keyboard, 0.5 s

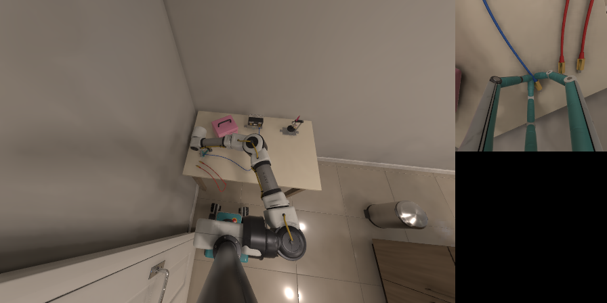R -181 1066 489, -3 100 1, -93 -3 -35, 2, tips 0 -2 198, 11 8 198, -6 2 197. Camera 1076, 0 90 43, 100 0 0

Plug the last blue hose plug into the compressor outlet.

> a1 r19 w1 z27 thumb 0 1 -1 index -2 -1 -1 middle 2 -1 -1
